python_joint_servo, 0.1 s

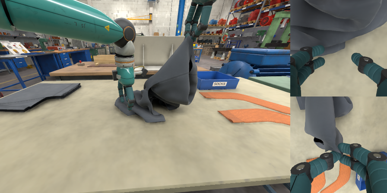R joints 96 54 -64 78 85 -91 44, 594 -196 288, 27 1 -96, 96 1 27, 0, tips 0 -4 141, 12 7 144, -12 8 145. L joints 87 25 -77 61 -99 80 -104, 558 39 61, 7 3 -100, -93 -36 -8, 44, tips 0 30 145, 12 -31 146, -12 -31 146. Torso joints 484. Base. Head -4 27. Camera 200 -6 270, 89 -6 -45, -7 -100 0
right.servo_j([1.669, 0.938, -1.121, 1.364, 1.491, -1.581, 0.775])
right.gripper.move(0.000)
right.move_thumb(0.000, -0.004, 0.141)
right.move_index(0.012, 0.007, 0.144)
right.move_middle(-0.012, 0.008, 0.145)
left.servo_j([1.516, 0.429, -1.350, 1.073, -1.727, 1.396, -1.813])
left.gripper.move(0.044)
left.move_thumb(0.000, 0.030, 0.145)
left.move_index(0.012, -0.031, 0.146)
left.move_middle(-0.012, -0.031, 0.146)
torso.move(0.484)
base.move(0.000, 0.000, 0.000)
head.move(-0.070, 0.471)

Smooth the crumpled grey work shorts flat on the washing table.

right.move_thumb(0.000, 0.016, 0.129)
right.move_index(0.012, -0.011, 0.135)
right.move_middle(-0.012, -0.012, 0.135)
left.servo_j([1.495, 0.412, -1.355, 1.036, -1.735, 1.384, -1.695])
left.gripper.move(0.052)
left.move_thumb(0.000, 0.035, 0.145)
left.move_index(0.012, -0.033, 0.147)
left.move_middle(-0.012, -0.033, 0.147)
